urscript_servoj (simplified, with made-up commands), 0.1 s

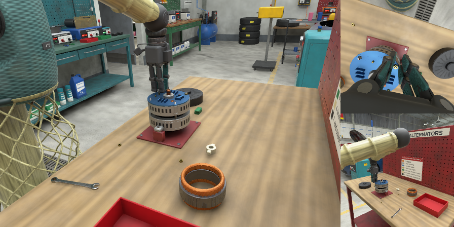R joints 114 40 57 113 -79 -68 -92, 680 -139 150, 0 0 -100, 39 92 0, 17. Torso joints 701. Camera 802 -954 424, -10 90 -42, 100 9 -4
servoj([1.9972, 0.6950, 0.9979, 1.9700, -1.3721, -1.1872, -1.5991])
rq_move(215)
set_torso([0.701])

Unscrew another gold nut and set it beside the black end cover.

servoj([2.0133, 0.6772, 0.9764, 1.9612, -1.3560, -1.1709, -1.1545])
rq_move(200)
